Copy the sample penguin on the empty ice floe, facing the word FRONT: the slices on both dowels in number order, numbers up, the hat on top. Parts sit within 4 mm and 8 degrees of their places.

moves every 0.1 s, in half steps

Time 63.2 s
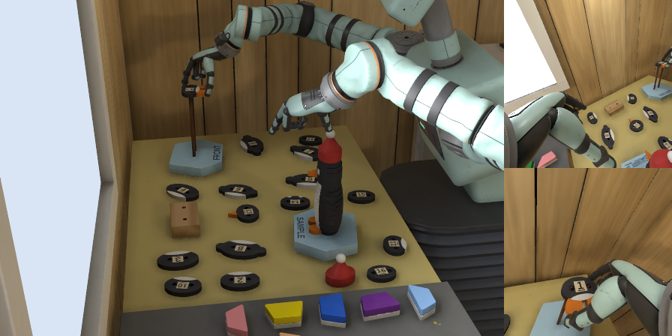C527 R463653656474591469424500565045t513501605i513578606m505538552e531628717 L518629540496587550600500508061t513511603i513411604m505464563e604617484

R502560502
R504568500
R504570500
R502570502
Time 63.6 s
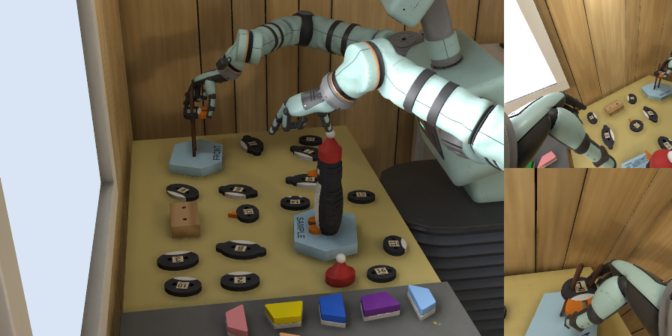C527 R463669656474591469424500565045t513501605i513578606m505538552e531635718 L518629540496587550600500508061t513511603i513411604m505464563e604617484

R502568502
R502570502
R502568500
R502556500
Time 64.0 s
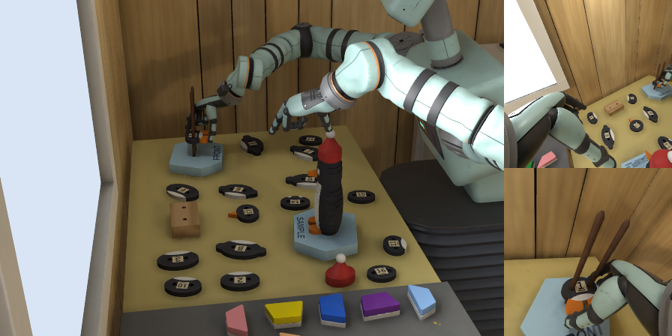C527 R463684656474591469424500565045t513501605i513578606m505538552e531644718 L518629540496587550600500508061t513511603i513411604m505464563e604617484

R502544502
R502528502
R504516500e498506496
R502506500
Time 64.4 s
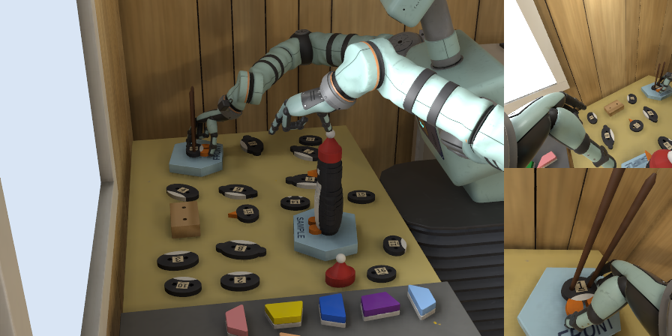C527 R463692656474591469424500565044t513501605i513578606m505538552e532647718 L518629540496587550600500508061t513511603i513411604m505464563e604617484

hold
hold
hold
hold
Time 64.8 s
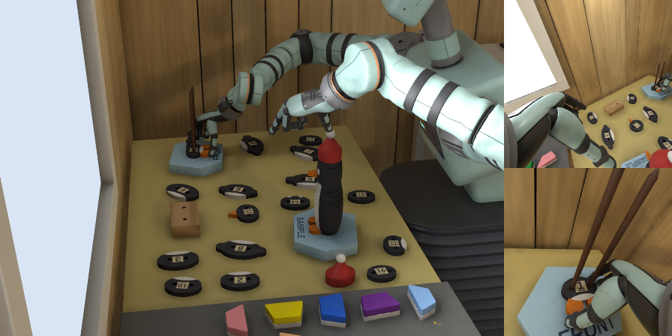C527 R463692656474591469424500565044t513501605i513578606m505538552e532647718 L518629540496587550600500508061t513511603i513411604m505464563e604617484

R502498502t501509501i500490501 L492510498492490500500t500499500i500501500
R502500502t500504500i500496500 L482528494484480498500t500495501i500504501
Rt500499500i500501500 L470548491476468495500t500495501i500506501
R502498500i500501500 L460564487470458491500t500494502i500507502m500500499
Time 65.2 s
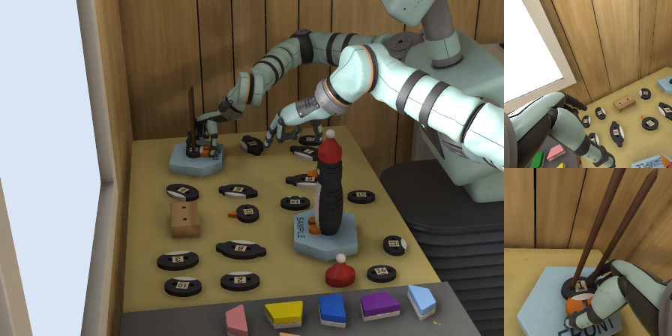C527 R463693656474591469424500565046t513500605i513580605m505538552e532647718 L514636538492591540598499522055t513507604i513415605m505464563e600615484

R504494502t499498500i500501500 L454574485466454489500t500497501i500502501
R508490506t499498500i500502500 L454582485466452487500t500498500
R520478520t500495500i500504500m500500501 L454588485466450483500
R531466533t500493499i500506499m500499504 L454594483468448479500
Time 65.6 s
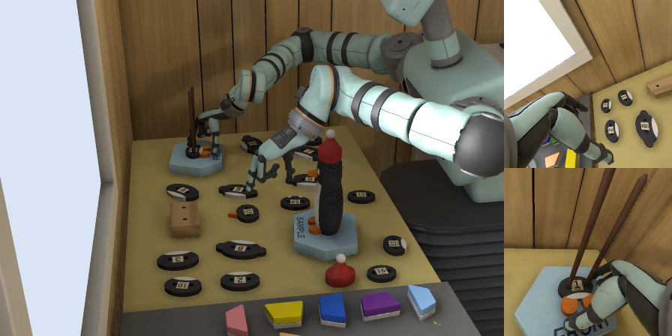C527 R465691658474591469424500565051t513497605i513583605m505538552e533646721 L504655534493599513584499555050t513503605i513417606m505464562e580613488

R537456547m500498506 L458592485468448477500e375498553
R539448559m500499506 L460590485471450473500e378500565
R526444581498500502500m500500505 L462588485475450471500e386508571
R506442600496500504500m500501504 L466588485479450470500
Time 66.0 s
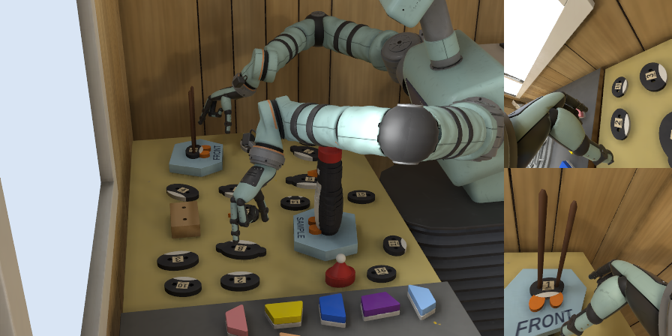C527 R472680671472591468424500565056t513492604i513585605m505536559e544637732 L495676530512599493557498582051t513504605i513417606m505464562e555613501

R494444610494500504500 L470586485483456472500
R485446614494500506500 L474580487486464478500
R484448608494500506500m500500501 L484560492492478486500
R486452598494500504500 L496538496496490494500
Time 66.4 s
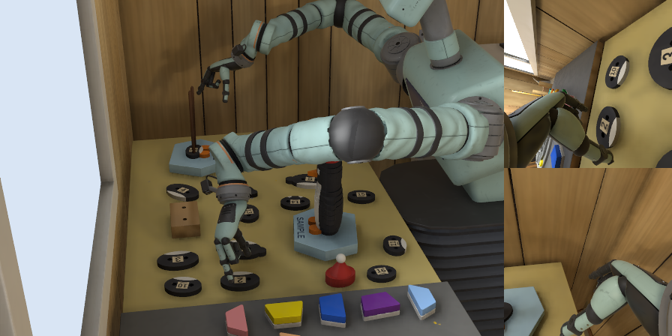C527 R469670695469588464424500565057t513492604i513586605m505537562e561627740 L489693527532594489533499594051t513504605i513417606m505464562e540621514

R490460576496500504500 L502516498
R495472550498500504500
R499486524 L502498498
hold
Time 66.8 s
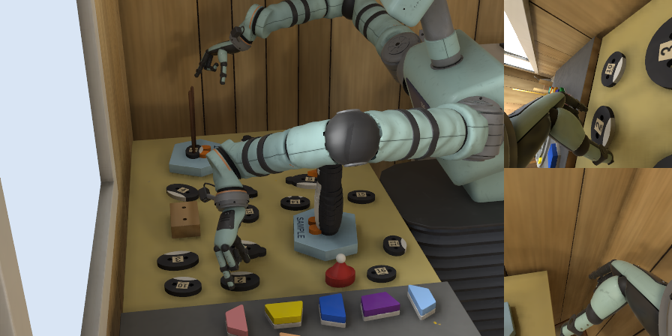C527 R467664707468587462424500565057t513492604i513586605m505537562e567624742 L489695527533594489531500595051t513504605i513417606m505464562e539622515

hold
R502496498
hold
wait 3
R502498498 L502498498
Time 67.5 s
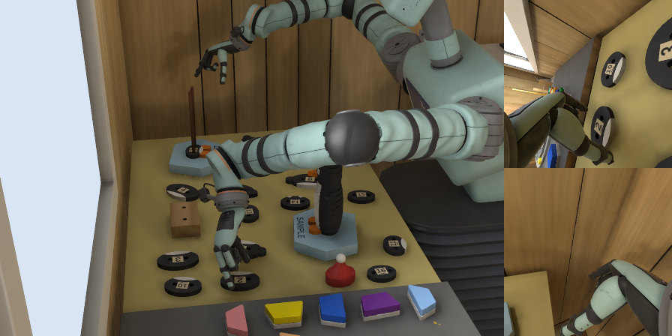C527 R467664708468587462424500565057t513492604i513586605m505537562e567624742 L489695527532594489531500595051t513504605i513417606m505464562e539622515

R502498496 L502498496
hold
hold
R502496498 L504510498t500498500
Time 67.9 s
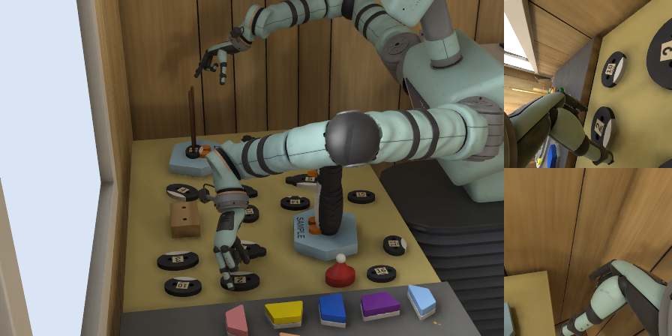C527 R467664707468587462424500565057t513492604i513586605m505537562e567624742 L489695527532594489531500595051t513504605i513417606m505464562e539622515

L504520498t500493500i500505500
L504516498t500488500i500510500
L502506498t500489500i500509499
Lt500490500i500509499
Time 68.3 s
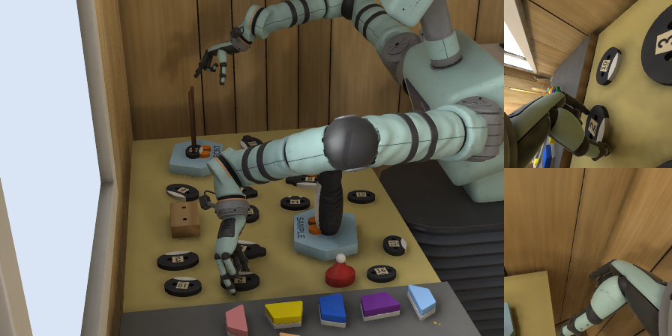C527 R467664707468587462424500565057t513492604i513586605m505537562e567624742 L490699527533594489531500595036t513493605i513426606m505464562e539624515

Lt500497500i500504500
Lt500502500i500501500
Lt500498500i500504500
Lt500492500i500508500m500500498
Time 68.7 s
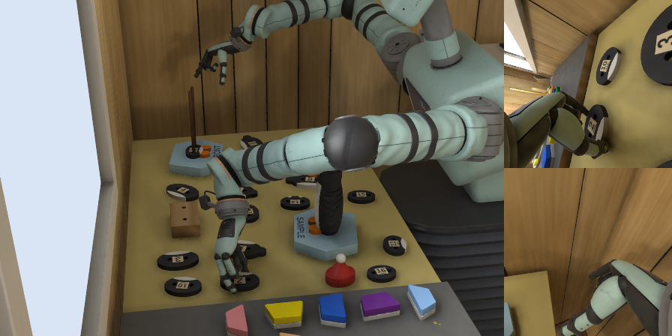C527 R467664707468587462424500565057t513492604i513586605m505537562e567624742 L490699527532594489531500595033t513492605i513429605m505464562e539624515

Lt500489499i500511499m500500497
hold
L502494498t501489499i501512499m500500497
L502478500500504500500
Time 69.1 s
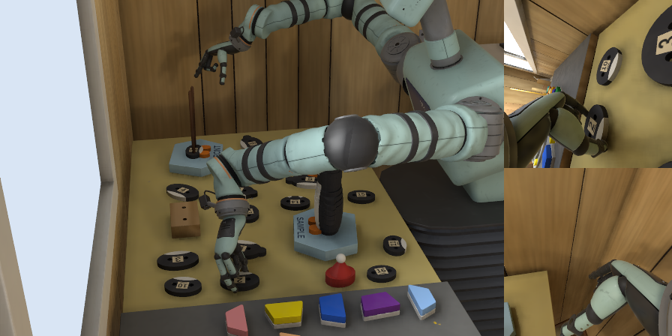C527 R467664707468587462424500565057t513492604i513586605m505537562e567624742 L490698527533594489532500595030t513490605i513431605m505463558e539624515

L502460502500512500500m500500497
L500460504500526500500i501511499
L498470506500540500500
L494482508500554500500m500500498
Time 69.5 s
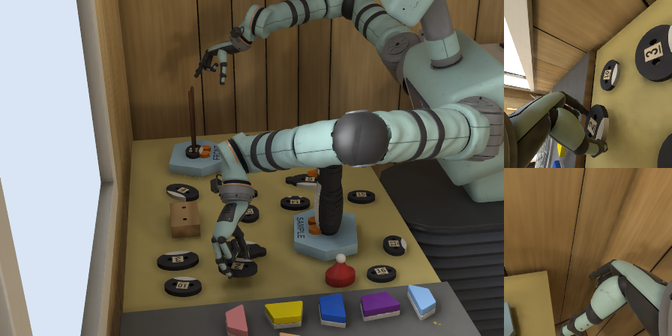C527 R467664707468587462424500565057t513492604i513586605m505537562e567624742 L489691528529594482554500584030t513491605i513431605m505463556e542621511

L494494510500560500500
L494498510500564500500
L494498510502564500500m500499498
L496498508502564500500
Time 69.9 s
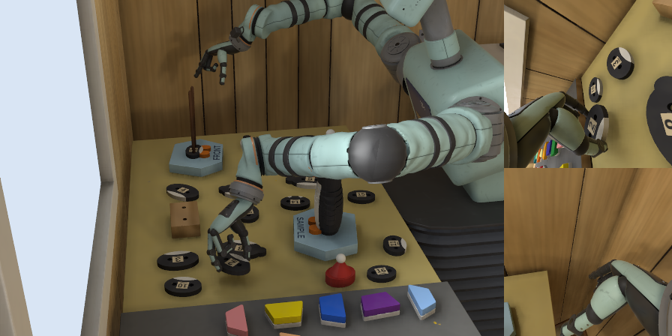C527 R467664707468587462424500565057t513492604i513586605m505537562e567624742 L486691530517594470587500550031t513491605i513431605m505463554e548624504

L496498508500564500500
L496498508500564502500
L496498508502564500500
L496498508502566500500
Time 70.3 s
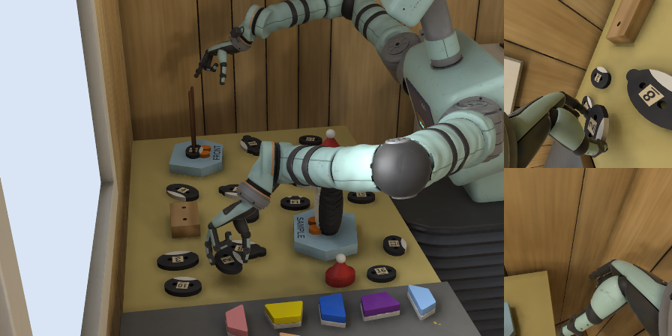C527 R467664707468587462424500565057t513492604i513586605m505537562e567624742 L484691532501594465600499503031t513491605i513431605m505462553e556626496

L496500508502564500500
L496504508502560500500
L496510506502556500500
L496522502502542500500
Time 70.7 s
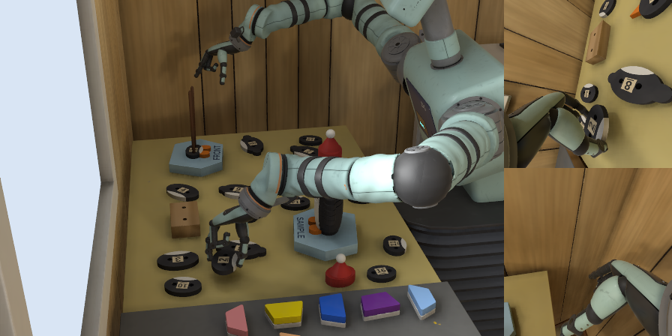C527 R467664707468587462424500565057t513492604i513586605m505537562e567624742 L483693534486594468591499460031t513491605i513431605m505462553e563628491

L498532502502526500500
L500528500
L502520500
L504510500
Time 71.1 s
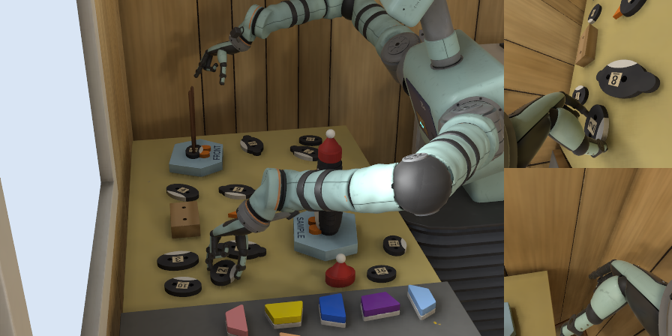C527 R467664707468587462424500565057t513492604i513586605m505537562e567624742 L482699534484594470588499453031t513491605i513431605m505462553e563631491

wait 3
Lt500491499i501508499
L502500500t500497500i500503500
Lt500501500i500499500
L502498500500502500500t500501500i500498500
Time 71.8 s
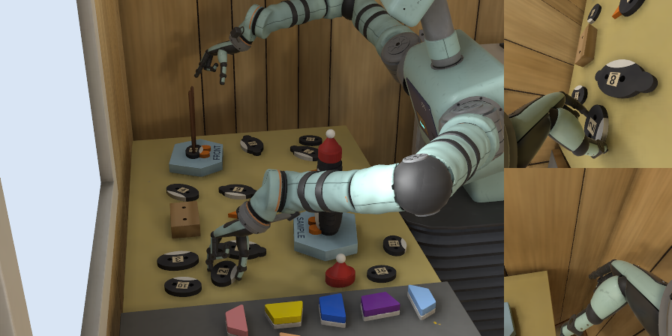C527 R467664707468587462424500565057t513492604i513586605m505537562e567624742 L482699534484594470588500453033t512492605i513430605m505462553e563631491

L500494500t500502500i500498500
L500486500t500502500i500498500
L502468500t500505500i500495500m500500501e500484502
L504452500502498500500t500510500i500490500m500501505e504474502
